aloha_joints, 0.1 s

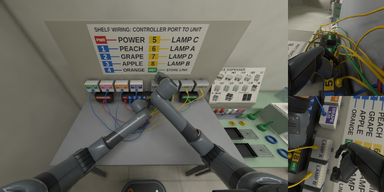R joints 25 20 -31 113 -19 -73 -17, 639 -152 256, 61 -61 -50, 74 66 11, 16, tips 17 24 107, 26 69 109, 6 44 75, -13 40 67. L joints 27 12 -46 88 13 -33 -35, 632 -94 65, 73 -5 -68, -11 97 -19, 2, tips 17 -34 124, 25 -61 125, 6 -44 75, -13 -40 67. Torso joints 703. Base. Camera 132 -3 622, 71 -2 -70, -3 -100 0
[0.466, 0.209, -0.809, 1.542, 0.221, -0.571, -0.615, 0.02, 0.017, -0.034, 0.124, 0.025, -0.061, 0.125, 0.006, -0.044, 0.075, -0.013, -0.040, 0.067, 0.439, 0.351, -0.544, 1.975, -0.338, -1.270, -0.293, 0.17, 0.017, 0.024, 0.107, 0.026, 0.069, 0.109, 0.006, 0.044, 0.075, -0.013, 0.040, 0.067, 0.703, 0.000, 0.000, 0.000]

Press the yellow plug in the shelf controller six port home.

[0.467, 0.209, -0.809, 1.542, 0.222, -0.571, -0.615, 0.00, 0.017, -0.039, 0.124, 0.025, -0.060, 0.125, 0.006, -0.044, 0.075, -0.013, -0.040, 0.067, 0.439, 0.351, -0.544, 1.974, -0.338, -1.270, -0.293, 0.17, 0.017, 0.023, 0.107, 0.026, 0.069, 0.110, 0.006, 0.044, 0.075, -0.013, 0.040, 0.068, 0.703, 0.000, 0.000, 0.000]
